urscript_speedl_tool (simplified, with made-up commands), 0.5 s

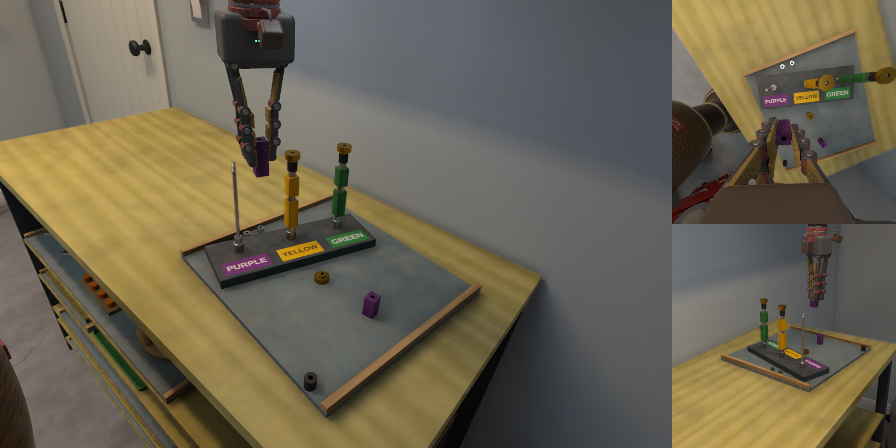R -94 238 558, 1 100 0, 91 -1 42, 19. Base. Camera 496, 4 54 84, 100 -8 0

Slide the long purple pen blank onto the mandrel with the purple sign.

speedl(in_tool([0.109, -0.043, 0.002, 0.00, 0.00, -0.11]), a=5)
rq_move(229)
set_base([0.000, 0.000, 0.000])
